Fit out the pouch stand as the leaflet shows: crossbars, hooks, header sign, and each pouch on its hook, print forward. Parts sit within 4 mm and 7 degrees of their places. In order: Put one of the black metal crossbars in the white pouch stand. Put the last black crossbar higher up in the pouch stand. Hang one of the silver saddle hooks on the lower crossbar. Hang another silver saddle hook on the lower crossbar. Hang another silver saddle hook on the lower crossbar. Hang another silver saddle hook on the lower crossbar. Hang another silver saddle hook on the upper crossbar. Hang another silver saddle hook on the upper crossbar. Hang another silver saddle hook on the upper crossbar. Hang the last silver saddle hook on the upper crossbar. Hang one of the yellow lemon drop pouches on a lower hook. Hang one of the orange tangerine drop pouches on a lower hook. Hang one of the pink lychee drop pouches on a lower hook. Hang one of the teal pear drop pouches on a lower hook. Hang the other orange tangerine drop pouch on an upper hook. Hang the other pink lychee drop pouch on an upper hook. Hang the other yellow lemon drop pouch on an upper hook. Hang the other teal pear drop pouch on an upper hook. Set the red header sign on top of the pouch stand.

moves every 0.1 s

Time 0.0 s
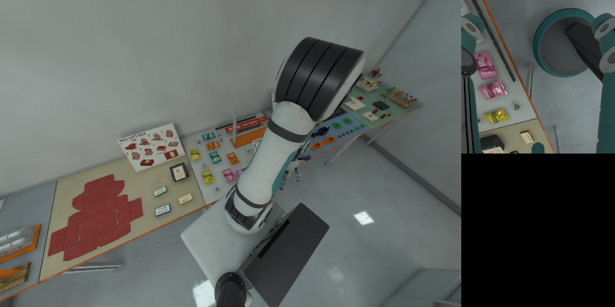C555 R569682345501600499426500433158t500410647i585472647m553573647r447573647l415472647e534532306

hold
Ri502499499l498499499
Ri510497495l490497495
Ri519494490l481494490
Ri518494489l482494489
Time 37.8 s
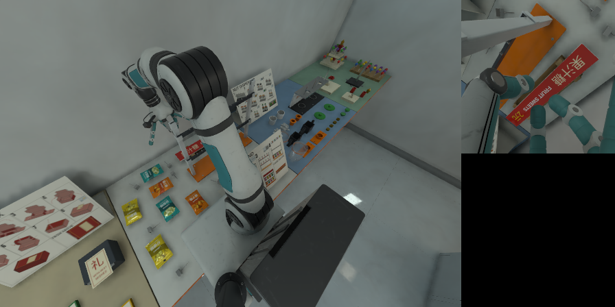C555 R433635375527596492460519589025t500479647i613463629m512516646r488516647l387463629e486538314

R471537455495482498500
R476537451493472499500
R480537449492466500500
R482537449491465501500
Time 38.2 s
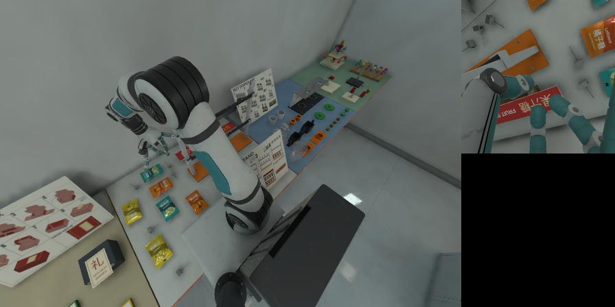C555 R422652354533594495428528563025t500479647i613463629m512516646r488516647l387463629e477541310

R484536449491466502500
R485536448492468503500
R485536447493471505500
R485536447493472506500
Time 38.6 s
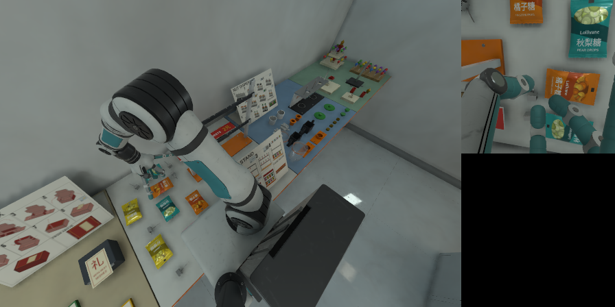C555 R414668331530595499406529520025t500479647i613463629m512516646r488516647l387463629e470543304

R486535447493473507500
R486535447494473508500
R487535447494473510500
R487535447495474511500
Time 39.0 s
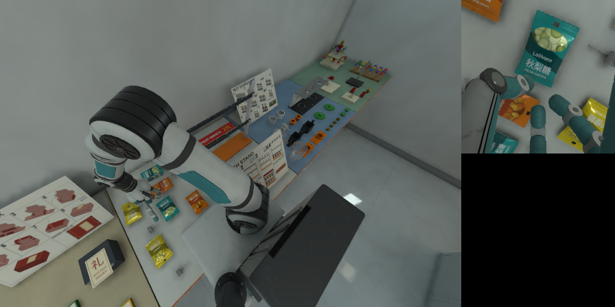C555 R408684309518598501404518478025t500479647i613463629m512516646r488516647l388463629e463545296

R487534447496474512500
R487533448496474512500
R490527458497479511500
R494519470498485509500
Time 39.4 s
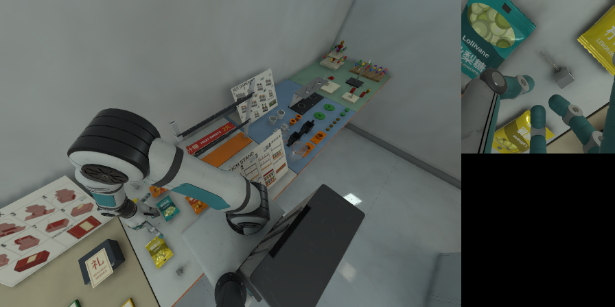C555 R402696290505600501414504448025t500479647i613463629m512516646r488516647l388463629e457549287

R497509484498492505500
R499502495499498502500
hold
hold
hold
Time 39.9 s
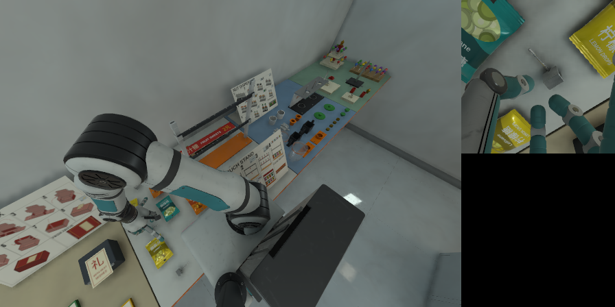C555 R401699286500600500418500443025t500479647i613463629m512516646r488516647l388463629e456550285

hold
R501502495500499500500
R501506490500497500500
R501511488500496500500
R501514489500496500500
